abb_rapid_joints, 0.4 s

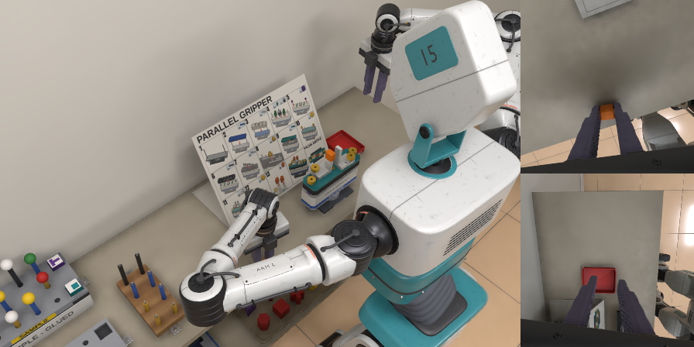R joints 133 45 -126 95 -61 85 134, 470 -270 1060, 0 1 -100, -100 8 0, 35. L joints 94 78 -108 140 79 -80 57, 288 285 871, 1 -1 -100, -11 -99 0, 23. Torso joints 360. Base. Camera -320 747 2070, 54 -40 -74, -60 -80 0
T_ROB_R: MoveAbsJ [133.1,44.9,-126.1,94.8,-60.8,85.1,133.6], vmax, fine, tool0;
T_ROB_R: g_MoveTo 35.4;
T_ROB_L: MoveAbsJ [94.2,77.8,-108.3,139.9,79.5,-79.8,56.6], vmax, fine, tool0;
T_ROB_L: g_MoveTo 23.0;
Set_torso [360.2];
Set_base [0.0,0.0,0.0];

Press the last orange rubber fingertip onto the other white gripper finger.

T_ROB_R: MoveAbsJ [133.0,44.9,-125.9,94.6,-60.8,85.3,133.6], vmax, fine, tool0;
T_ROB_L: MoveAbsJ [103.3,72.5,-106.7,138.6,89.9,-84.2,54.8], vmax, fine, tool0;
T_ROB_L: g_MoveTo 1.1;
